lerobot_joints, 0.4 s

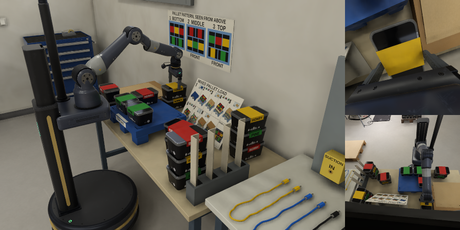R joints -4 64 47 7 69 0, 675 73 176, 0 12 -99, -2 99 12, 110. Torso joints 524. Base. Camera -224 -1558 841, 43 79 -44, 88 -48 -2
{"j1.pos": -4.2, "j2.pos": 63.8, "j3.pos": 47.2, "j4.pos": 7.5, "j5.pos": 68.7, "j6.pos": 0.3, "grip.pos": 100, "t1.pos": 524.5, "forward.pos": 0.0, "left.pos": 0.0, "turn_left.pos": 0.0}

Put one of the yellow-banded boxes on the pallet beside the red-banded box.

{"j1.pos": -6.7, "j2.pos": 65.3, "j3.pos": 46.9, "j4.pos": 1.0, "j5.pos": 67.7, "j6.pos": 5.2, "grip.pos": 100, "t1.pos": 524.4, "forward.pos": 0.1, "left.pos": -0.1, "turn_left.pos": 0.0}
